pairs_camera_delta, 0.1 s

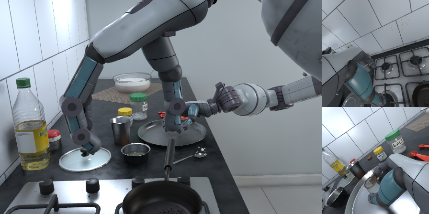R 46 75 1118, -56 64 -53, -78 -18 60, 38, tips 22 27 153, 34 84 155, 8 85 155. L -35 23 375, 2 95 31, 92 -15 38, 89, tips 21 -3 153, 30 -113 155, 6 -113 154. Camera 1358, -2 -95 -31

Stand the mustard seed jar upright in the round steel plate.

R: position x=+0 y=+8 z=+3 rotation rx=+0.0 ry=+0.3 rz=-0.2 grip=-15 thumb thumb_x=+1 thumb_y=+13 thumb_z=-3 index index_x=-2 index_y=-7 index_z=-1 middle middle_x=+0 middle_y=-6 middle_z=-2 | L: position x=+0 y=+0 z=+0 grip=+1 thumb thumb_x=+0 thumb_y=+0 thumb_z=+0 index index_x=+0 index_y=+0 index_z=+0 middle middle_x=+0 middle_y=+0 middle_z=+0
